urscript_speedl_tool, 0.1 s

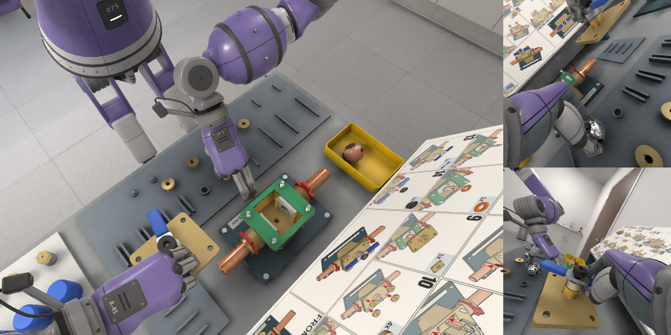R -109 462 86, 30 89 36, 81 -43 39, 0, tips 16 45 121, 24 51 124, 5 41 118, -11 43 56. L -60 572 287, 5 100 2, -45 0 89, 62, tips 15 1 124, 18 -47 124, 4 -106 125, -12 -107 122. Base. Camera 605, -2 88 48, 100 2 0

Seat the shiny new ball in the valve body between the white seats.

speedl(in_tool([0.000, 0.000, 0.000, 0.00, 0.00, 0.00]), a=5) # right
rq_move(255) # right
set_thumb([0.000, 0.000, 0.000]) # right
set_index([0.000, 0.000, 0.000]) # right
set_middle([0.000, 0.000, 0.000]) # right
set_ring([0.000, 0.000, 0.000]) # right
speedl(in_tool([0.001, 0.001, 0.005, 0.00, 0.00, 0.00]), a=5) # left
rq_move(89) # left
set_thumb([0.000, 0.000, 0.000]) # left
set_index([0.000, 0.000, 0.000]) # left
set_middle([0.000, 0.000, 0.000]) # left
set_ring([0.000, 0.000, 0.000]) # left
set_base([0.000, 0.000, 0.00])
